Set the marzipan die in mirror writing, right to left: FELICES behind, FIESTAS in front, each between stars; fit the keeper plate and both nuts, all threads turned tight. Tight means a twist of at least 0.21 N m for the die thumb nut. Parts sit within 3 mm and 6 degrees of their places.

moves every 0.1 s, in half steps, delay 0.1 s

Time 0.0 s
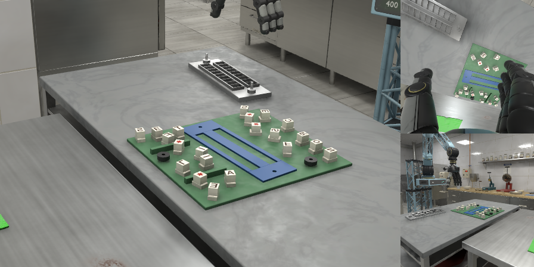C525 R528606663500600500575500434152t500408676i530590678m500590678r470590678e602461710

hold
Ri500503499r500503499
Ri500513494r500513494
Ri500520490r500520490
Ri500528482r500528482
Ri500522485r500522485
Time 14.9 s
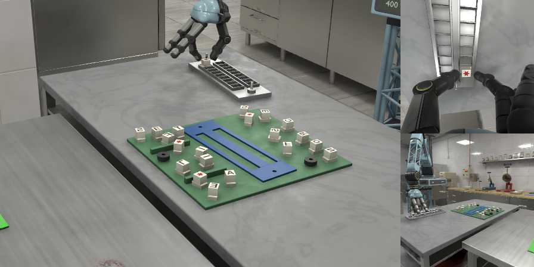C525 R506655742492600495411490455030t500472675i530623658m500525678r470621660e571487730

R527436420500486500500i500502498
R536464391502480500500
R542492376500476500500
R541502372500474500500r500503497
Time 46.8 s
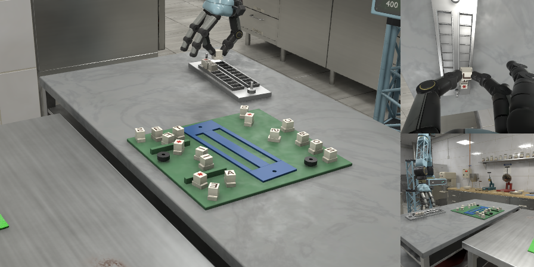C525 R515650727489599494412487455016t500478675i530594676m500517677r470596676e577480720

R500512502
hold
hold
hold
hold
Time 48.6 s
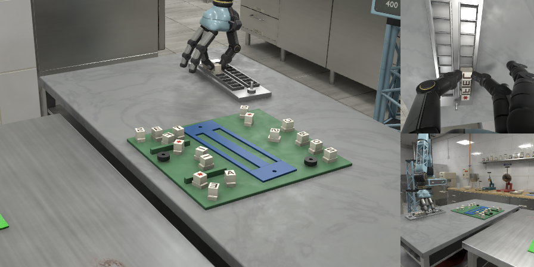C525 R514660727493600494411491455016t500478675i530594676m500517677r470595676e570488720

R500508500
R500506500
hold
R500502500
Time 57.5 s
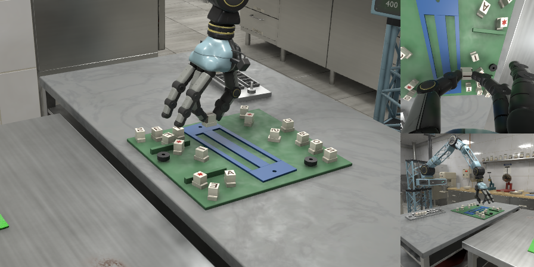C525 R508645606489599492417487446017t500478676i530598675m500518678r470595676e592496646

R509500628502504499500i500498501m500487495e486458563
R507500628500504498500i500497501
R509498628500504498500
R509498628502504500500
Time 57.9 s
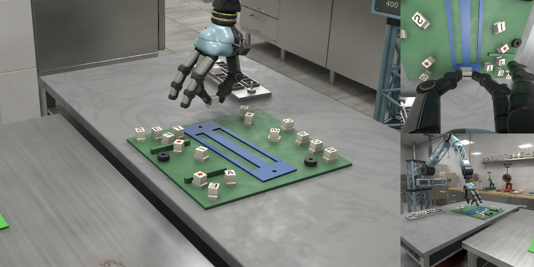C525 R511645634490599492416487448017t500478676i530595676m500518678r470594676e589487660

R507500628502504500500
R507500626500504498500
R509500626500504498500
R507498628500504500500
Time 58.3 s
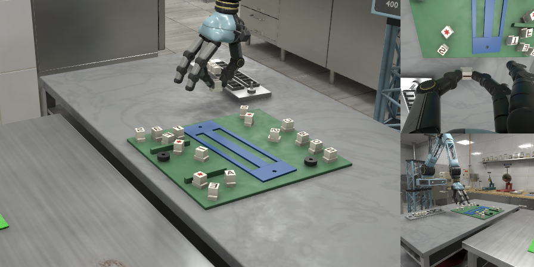C525 R513645661489599493414487450017t500478676i530594676m500518678r470594676e585481677

R509500628502504499500
R507500628502504499500
R507500626500504498500
R509498628500504500500
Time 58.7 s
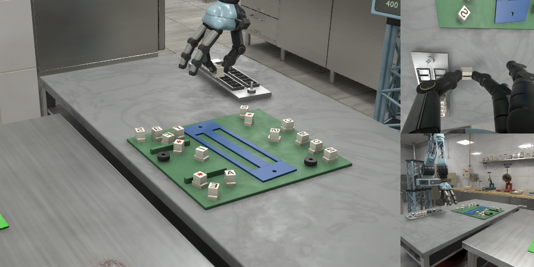C525 R515645688489599494413488453017t500478676i530594676m500518678r470594676e582478695

R509498628500504500500
R509502620500504498500e494496573
R508508607e492502564
R505520584e484510554
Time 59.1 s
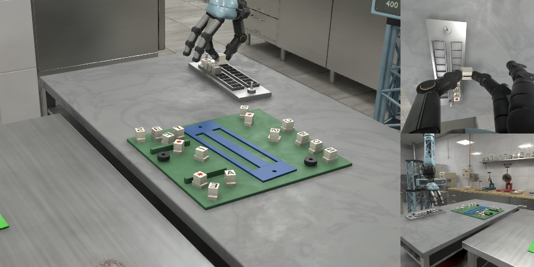C525 R517646714490599494412488455017t500478676i530594676m500518678r470594676e581476712

R503532552e476518539
R500534523502502500500e476520521
R499524506e485514509
R502512500e493508502
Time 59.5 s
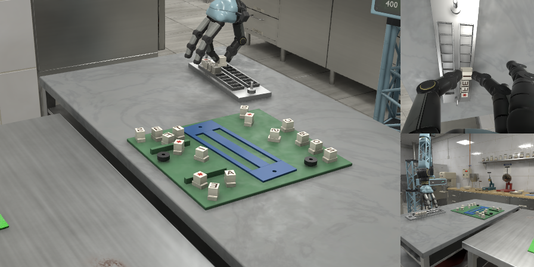C525 R517652721490599494411488455017t500478676i530594676m500518678r470594676e577480718

Re498502500
R500500500e500500498
Re500500498
hold
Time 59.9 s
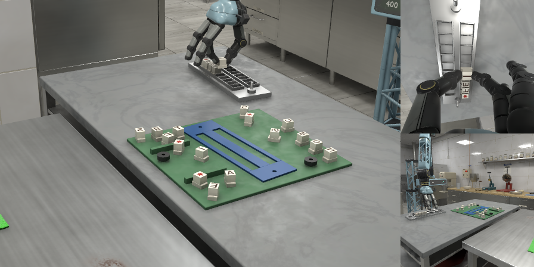C525 R517653721489599495411488456017t500478676i530594676m500518678r470594676e576480718

hold
R498502500500498500500e495504495
R496506499499496498500
R497512497
R498518500500500498500
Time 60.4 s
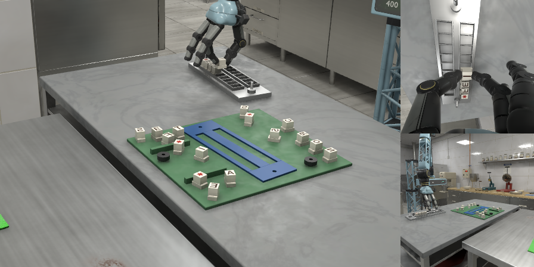C525 R517653721490599494412489454017t500478676i530594676m500518678r470594676e575482717

R500518500
R500518500
R500516500
R500514500
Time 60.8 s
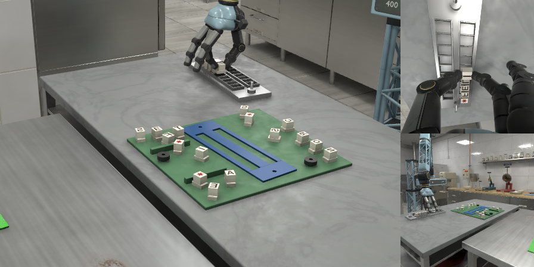C525 R517657721491599494412489454017t500478676i530594676m500518678r470594676e572485718

R500512500
R500510500
R500508500
R498510500t500511496m500486496
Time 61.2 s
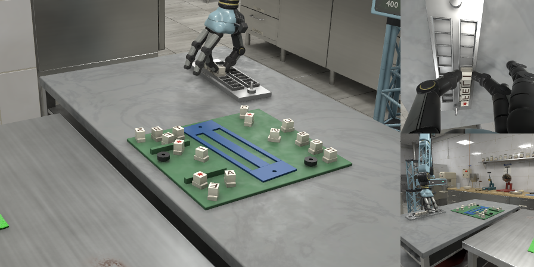C525 R517659721491599494412489454017t500478676i530594676m500517677r470594676e571486718

Rt500512495m500485494
hold
Rt500511496m500485495
hold
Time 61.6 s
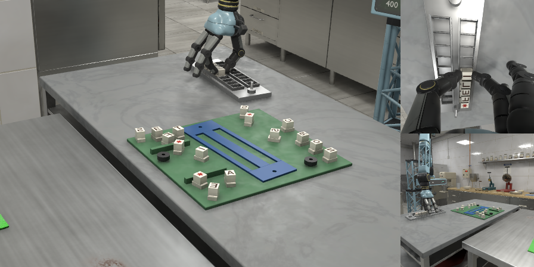C525 R517661721491599494412489454016t500478675i530594676m500518678r470594676e570486718

Rt500508497m500489496
R500500498t500503499m500496498
R500502498t500499500m500500499
hold
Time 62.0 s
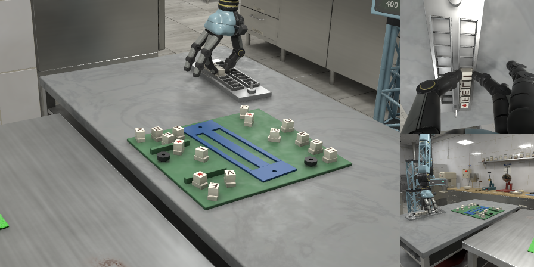C525 R517661721491599494412489454018t500478675i530594676m500519678r470594676e570487718

Rt500499500m500501500
Rt500499500
Rt500497500m500503500
R500494500t500495500m500504500
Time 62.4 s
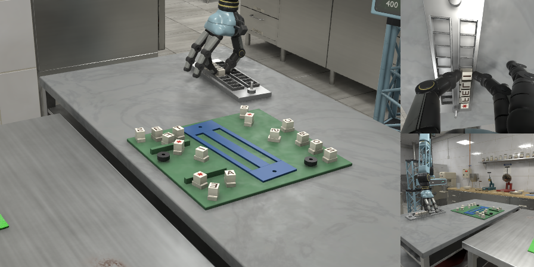C525 R517661721491599494412489454022t500476675i530594676m500521678r470594676e570487718

R502488500
R502484500t500498500i500510495m500503500r500510495
R500480500500498500500i500517491m500502500r500517491
R503458495500490500500i500517491r500517491
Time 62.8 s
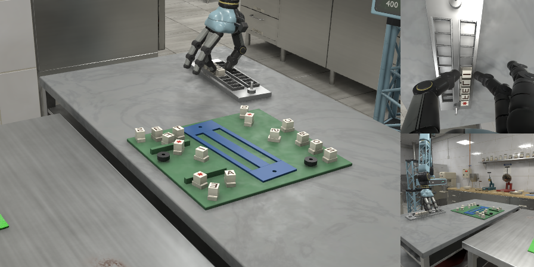C525 R517658721491599494412489454029t500472676i530602673m500524678r470602672e572484718

R510438484500480500500i500516489r500516490
R520444462500464500500i500514489r500514489
R530466439500448500500i500511491r500511491
R532486430500436500500i500508494r500508494
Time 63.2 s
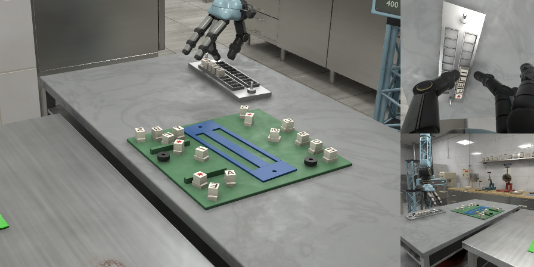C525 R521647713492599492427489433030t500472676i530621660m500525678r470620660e581476717

R535496426500430500500
R535500426500424500500
R533500426500420500500
R535498426500418500500e501500494
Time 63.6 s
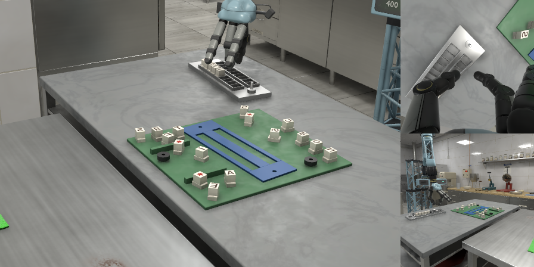C525 R528647697497599490475489404030t500472676i530625657m500525678r470624657e582475716

R538498425498416500500e500502492
R536498424498414500500
R534500424498412500500
R536498424498410500500
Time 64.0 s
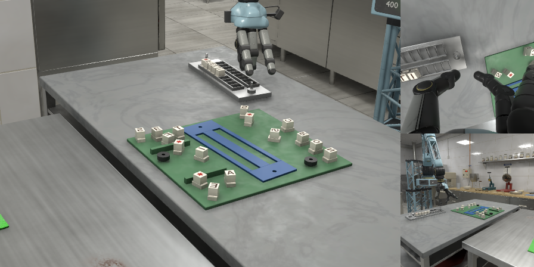C525 R536646681504599490539489408030t500472676i530625657m500525678r470624657e582476714

R536498424500410500500
R536500424500412500500
R536500424498416500500
R535498426498418500500
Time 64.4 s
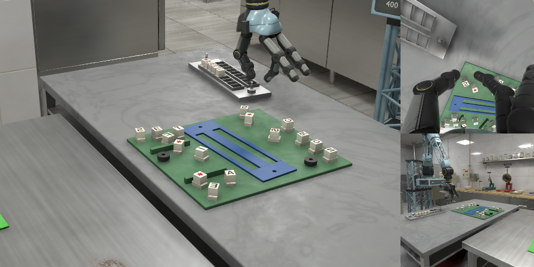C525 R543646665510599494587489453030t500472676i530625657m500525678r470624657e579478710

R536498424500420500500
R538500423500424500500
R538500425500428500500
R535498426500434500500
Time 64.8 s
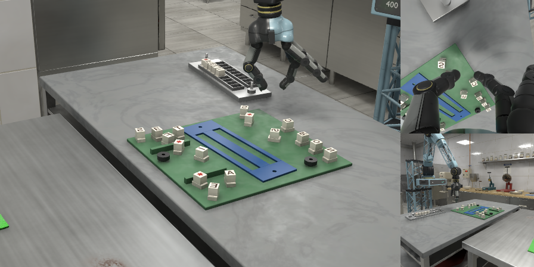C525 R551646649511599501599489509030t500472676i530625657m500525678r470624657e577481703

R535500426500442500500
R533512434500458500500
R526522447498474500500e491520454
R516530469498488500500e491520461
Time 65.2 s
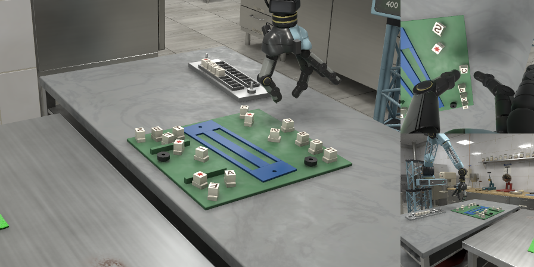C525 R557648635511599505590488541030t500472676i530625657m500525678r470624657e575485693

R508530485500496500500e487520476
R503520495e490514489
R500512498
hold
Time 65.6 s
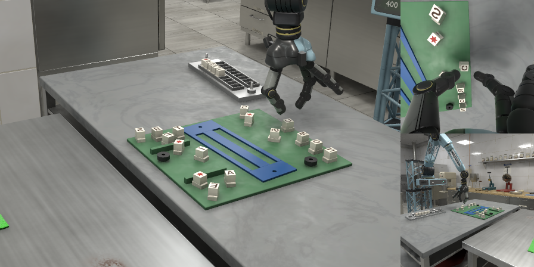C525 R558653633511599505589488543030t500472676i530625657m500525678r470624657e573488689

hold
hold
R498512501
R496526499500502500500
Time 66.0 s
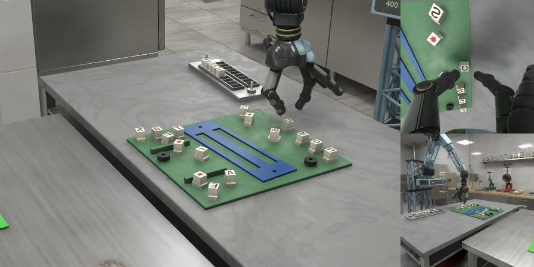C525 R558654633511599505590488543030t500472676i530625657m500525678r470624657e573489689

R496538499
R498542500500502498500
R500532500
R500520500
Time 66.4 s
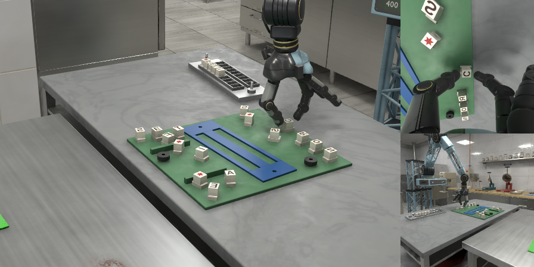C525 R558662633512599505590487542030t500472676i530624657m500525678r470624657e569495686

hold
hold
hold
hold
Rt500503500m500497500
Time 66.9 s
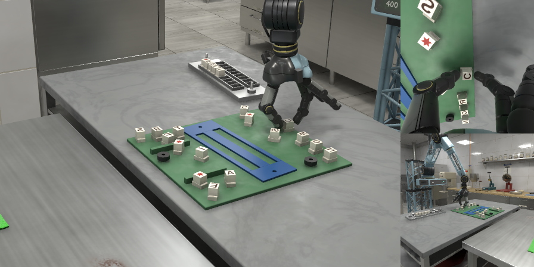C525 R558663632512599505590487542030t500472676i530624657m500525678r470624657e569495686

Rt500504500m500495500
hold
Rt500504500m500495500
Rt500504500
Rt500504500m500497500
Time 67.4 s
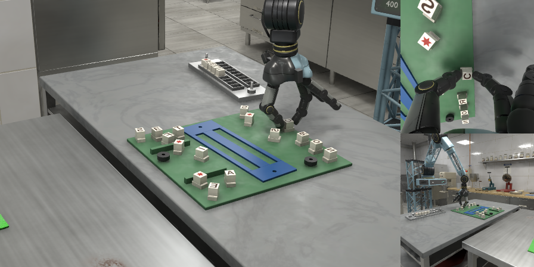C525 R558663632512599505590487542020t500477676i530624657m500520678r470624657e569495686

Rt500504499m500492497r500499501
Rt500512495i500496503m500479491r500495504
Rt500520491i500492507m500468483r500493506
Rt500518492m500472486r500493506
Ri500492506m500472487r500492506
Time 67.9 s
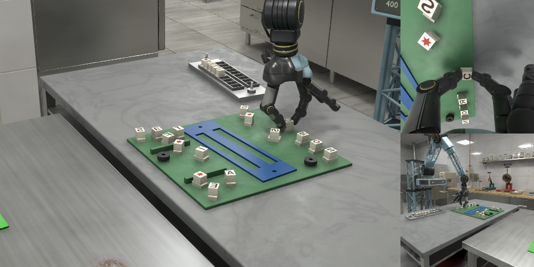C525 R558663632512599505590487542016t500479675i530620661m500517677r470620661e569495686

Rt500518493i500492506m500471487r500492506
Rt500519492i500492506m500470486r500492506
Ri500492505r500492505
R500494500m500471486r500492505
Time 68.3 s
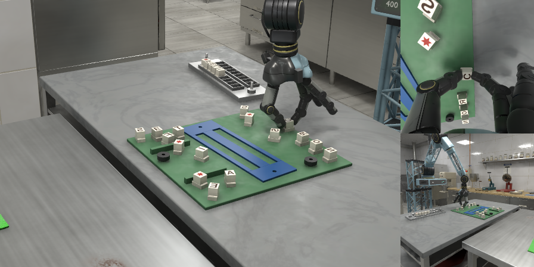C525 R558663632512599505590487542016t500479675i530611668m500517677r470611668e569495686

R500482500
R500462500500504500500t500518493i500495503m500472487r500494503
R500438502500510500500i500494503
R492430515500524500500r500495502
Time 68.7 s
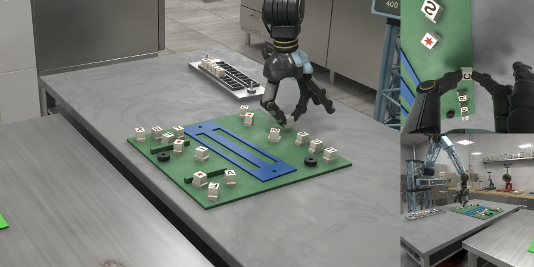C525 R558657633512599505591488540016t500479675i530604672m500518677r470602673e572490689

R483436535500542500500r500495502
R476458556500558500500i500496501r500495502
R468480568500568498500
R465494572500574498500i500496502r500497501
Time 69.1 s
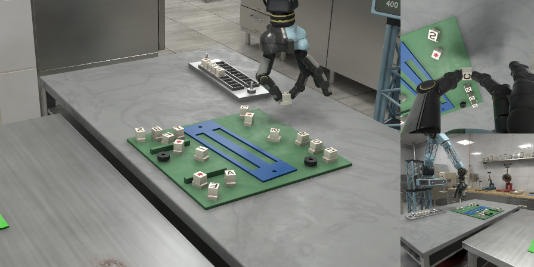C525 R554645641512599500599488506016t500479675i530597675m500518677r470597675e578481699

R464500576500578498500
R466498576500580500500
R466498576500584500500
R466498576502586500500
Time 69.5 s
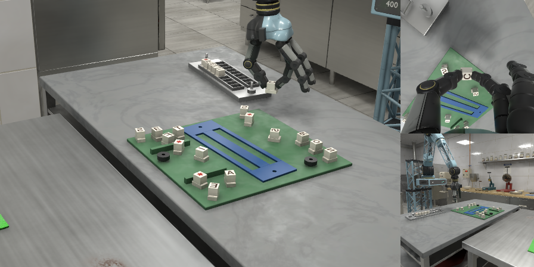C525 R547645657510599493585488449016t500479675i530595676m500518677r470594676e581477706

R464498576502588500500
R467500574500588500500m500473488
R469500575500590500500
R467498574500590500500
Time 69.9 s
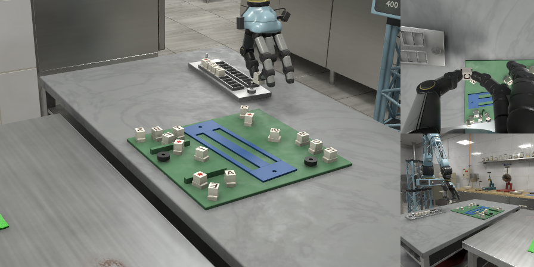C525 R539645673504599488535488407016t500479675i530595677m500518677r470594676e583474711

R467498572500588500500e512490501
R467500574502586500500
R467498574502582500500
R467498574500578500500
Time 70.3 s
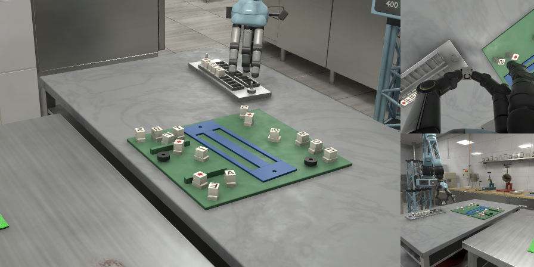C525 R532645689496599488470488405016t500479675i530595677m500518677r470594676e585473711

R467498574500576500500
R467500572502570500500
R468500570502564500500
R469506566502550500500
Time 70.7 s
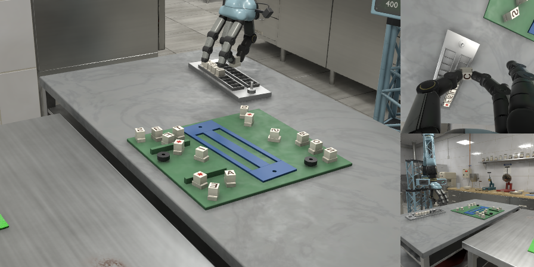C525 R525645705491599492424488436016t500479675i530595677m500518677r470594676e584473712

R473516559502534500500
R481528541500520500500
R490530522
R496524509
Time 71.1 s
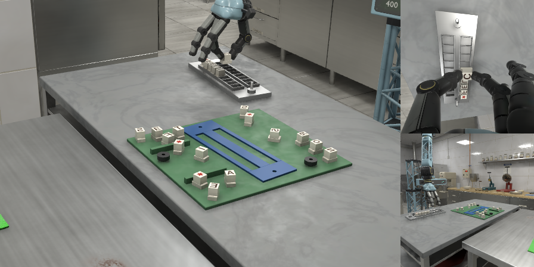C525 R520649716490599494411488455016t500479675i530595677m500518677r470594676e579478714

R500516502
R500508500
hold
hold
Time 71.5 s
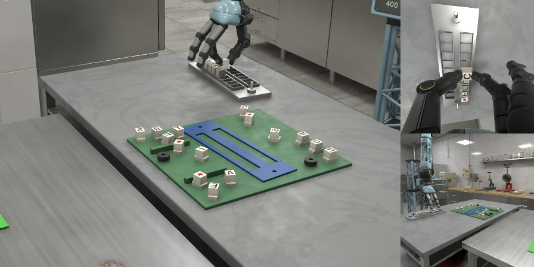C525 R520652717489599494412488455016t500479675i530595677m500518677r470594676e578479715

hold
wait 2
R500502498500502500500
R501506496500502498500
R501510494503500497500
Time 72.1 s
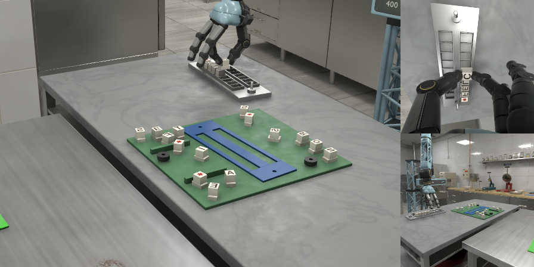C525 R520652717489599494411488456016t500479675i530595677m500518677r470594676e577480714

R500510494503500497500
R499510496
R500510500
R500510500
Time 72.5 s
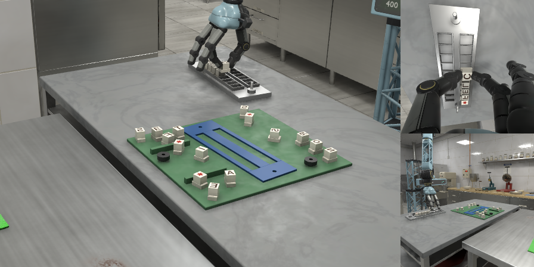C525 R520654716491600496411490456016t500479675i530595677m500518677r470594676e575481712

R500510500
R500512500
R500512500
R500512500
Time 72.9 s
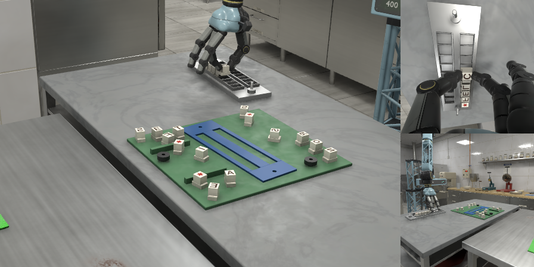C525 R520657716491600496411490456016t500479675i530595677m500518677r470594676e574483713

R500510500
R500510500
R500510500
R502510500
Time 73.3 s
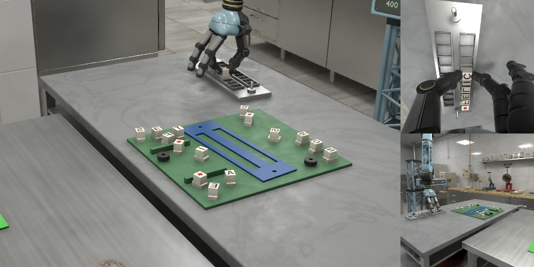C525 R520659716491600496411490456016t500479675i530595677m500518677r470594676e572485713

R502508500
hold
R500502500
hold
